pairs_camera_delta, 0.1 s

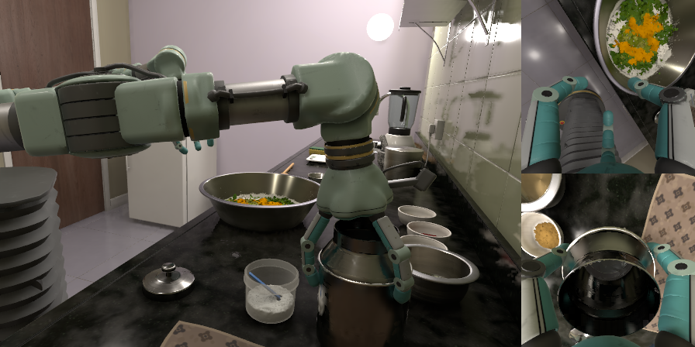R 138 131 465, 17 96 22, -55 28 -79, 112, tips 0 -63 146, 56 31 147, -55 34 147. L -178 -79 967, 29 95 11, 90 -22 -38, 66, tips 0 41 147, 36 -21 147, -36 -20 146. Camera 341, 4 -97 -24

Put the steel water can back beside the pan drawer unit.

R: position x=+1 y=+1 z=+0 rotation rx=+0.0 ry=+0.0 rz=-0.1 grip=+3 thumb thumb_x=+0 thumb_y=-2 thumb_z=+0 index index_x=+1 index_y=+2 index_z=+0 middle middle_x=-3 middle_y=+1 middle_z=+0 | L: position x=+0 y=+0 z=+0 grip=+1 thumb thumb_x=+0 thumb_y=+0 thumb_z=+0 index index_x=+0 index_y=+0 index_z=+0 middle middle_x=+0 middle_y=+0 middle_z=+0
